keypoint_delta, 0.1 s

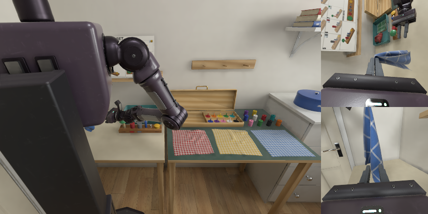R -398 476 791, -98 3 21, 21 1 98, 24. L -545 265 810, 51 62 60, -11 74 -67, 2. Base. Camera 1482, -1 48 88, 100 2 0

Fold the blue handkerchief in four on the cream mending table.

R486494485500512500500512500 L500500499499503498500496504 B500500500
